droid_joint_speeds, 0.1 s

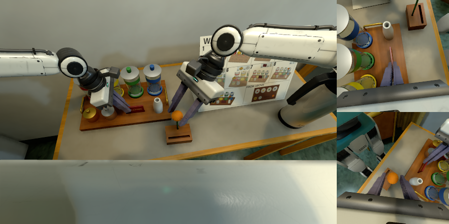R joints 85 35 -96 104 108 -68 -62, 365 -30 133, -27 39 -88, 82 57 0, 52. L joints 93 50 -118 106 95 -49 -31, 441 172 55, 4 -31 -95, -99 -14 0, 5. Torso joints 384. Base. Head 0 60. Camera 136 0 556, 50 0 -87, 0 -100 0

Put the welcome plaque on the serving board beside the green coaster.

[0.00, 0.01, 0.00, 0.01, -0.01, 0.00, 0.01, 0.91, 0.00, 0.00, 0.00, 0.01, 0.00, 0.00, 0.00, 0.84, 0.000, 0.000, 0.000, 0.00, 0.00, 0.00]
